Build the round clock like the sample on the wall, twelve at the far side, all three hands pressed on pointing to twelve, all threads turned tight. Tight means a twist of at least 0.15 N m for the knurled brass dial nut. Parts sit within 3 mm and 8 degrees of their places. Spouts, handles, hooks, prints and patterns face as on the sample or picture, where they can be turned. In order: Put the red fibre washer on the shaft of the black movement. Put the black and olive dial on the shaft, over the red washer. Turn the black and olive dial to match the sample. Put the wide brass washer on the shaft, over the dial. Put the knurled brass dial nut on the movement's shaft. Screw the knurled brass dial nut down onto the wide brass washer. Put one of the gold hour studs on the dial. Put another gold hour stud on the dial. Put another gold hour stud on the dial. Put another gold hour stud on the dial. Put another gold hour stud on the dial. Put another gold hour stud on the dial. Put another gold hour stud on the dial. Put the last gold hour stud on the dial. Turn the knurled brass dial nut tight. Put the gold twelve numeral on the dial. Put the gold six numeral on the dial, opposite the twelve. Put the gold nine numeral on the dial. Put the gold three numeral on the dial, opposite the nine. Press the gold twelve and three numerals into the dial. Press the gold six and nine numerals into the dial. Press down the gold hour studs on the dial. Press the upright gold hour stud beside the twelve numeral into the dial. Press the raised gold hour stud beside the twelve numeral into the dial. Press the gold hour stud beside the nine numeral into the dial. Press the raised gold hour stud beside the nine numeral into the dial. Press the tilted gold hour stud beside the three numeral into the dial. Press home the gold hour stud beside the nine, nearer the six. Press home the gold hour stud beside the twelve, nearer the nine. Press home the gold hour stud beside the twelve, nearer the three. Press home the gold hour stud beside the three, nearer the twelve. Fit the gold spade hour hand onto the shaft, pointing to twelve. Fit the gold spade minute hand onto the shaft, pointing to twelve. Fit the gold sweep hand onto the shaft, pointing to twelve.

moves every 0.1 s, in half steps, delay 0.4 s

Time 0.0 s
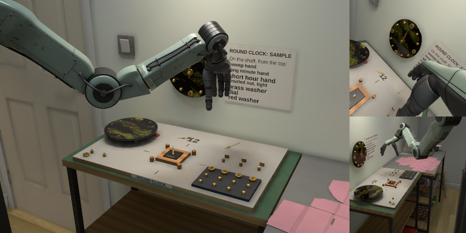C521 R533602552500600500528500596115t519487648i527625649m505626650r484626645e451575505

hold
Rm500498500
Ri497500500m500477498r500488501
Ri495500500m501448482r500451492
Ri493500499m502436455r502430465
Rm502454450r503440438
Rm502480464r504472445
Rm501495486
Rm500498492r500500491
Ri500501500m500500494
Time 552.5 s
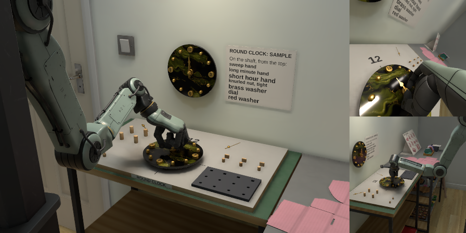C521 R499649552504600500599496485000t522542628i525566630m508554576r486552568e438606472

R497514501
R498514499
hold
hold
R500516500
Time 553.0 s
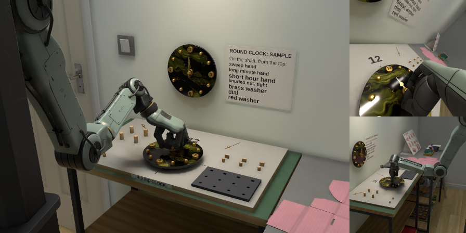C521 R499649552504600500599496485000t522542628i525567630m508554576r486552568e438606472

hold
hold
R500508500t502508497i502492496
R499502502t501503499i501497499
R501500503t500499500i499500500
Ri500501500
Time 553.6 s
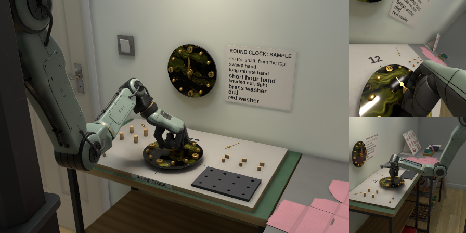C521 R499649552504600501599496485000t522542628i525566630m508554576r486552568e438606472

Rt500499500i499501500
Rt500498500i500501500
Rt500497500i499502500
Rt500497500
Rt500499500
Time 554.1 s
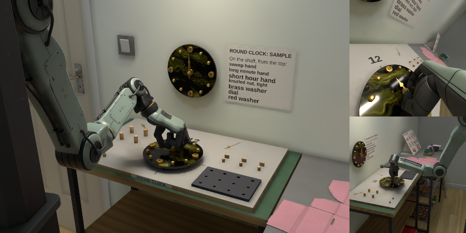C521 R499649552504600500599496485001t522541628i525568630m508554576r486552568e439606472

Rt501501500i500503500m500499504r500498504
Rm500498508r500497507
R500496500t501502501m500498509r500497508
R500492500m500500507r500499507
R500490500m500500505r500500505
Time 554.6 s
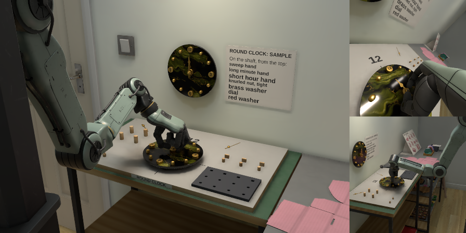C521 R499649552504600500599496485005t522538628i524570630m508554577r486551568e439606472

R500490500m500500504r500500503
Rr500500502
hold
hold
R497500501t500503500i500497500
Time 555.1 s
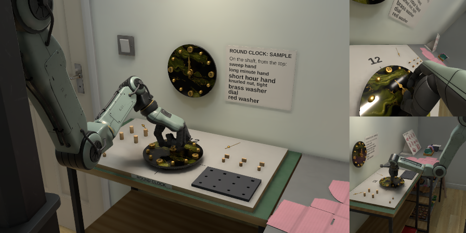C521 R499647552504600500599496485003t523540629i524572630m508552588r486549579e439606472

R495500501t500502499i500499499
Rt500504498i500497498m500500498r500500498
R500502500t500502500i500498500m500501500r500499500
Rt500501500i500499500r500499500
Rt500502499i500497499m500500498r500500498
Rt500499500i500501500m500500501r500501501
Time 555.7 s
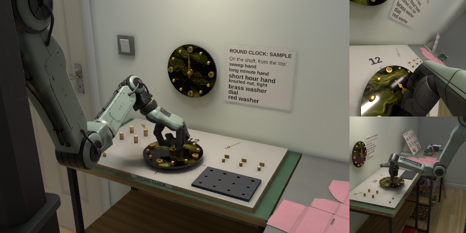C521 R498647552504600500599496485000t523543628i524570629m508552589r486549579e438606473

Rt500501500i500499500m499500500r500501500
Rt500499501i500501501m500500502r500500502
Rt500501500i500499500r500499500
R500502500t500504499i500496499m500500497r500500497
R498504499t501507497i501494497
R498506499t500499501i500501501m500500501r500500501
hold
R500504500t499496502i499504502
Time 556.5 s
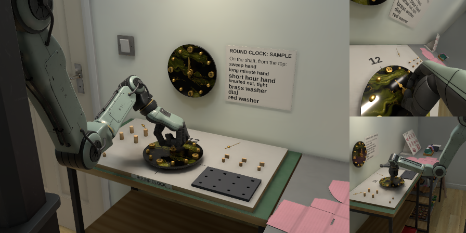C521 R498647552504600500599496485000t523545628i525568630m508552589r486548579e438606472

R500502500500508500500i499502501
R500502500500514500500t499498501
R499502502500518500500i500501501
R499502502500518500500t500498501
hold
